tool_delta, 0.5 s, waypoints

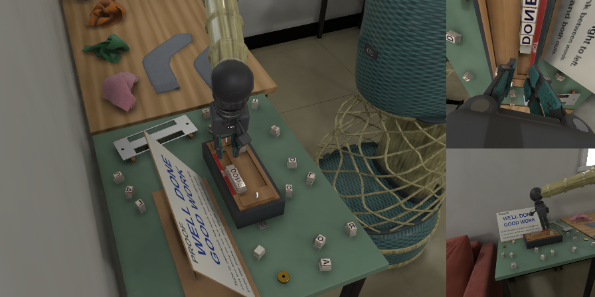R -6 711 730, -6 98 21, -99 -3 -14, 26. Camera 822, -2 70 71, 100 2 0

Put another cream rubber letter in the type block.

R437502511526527576497
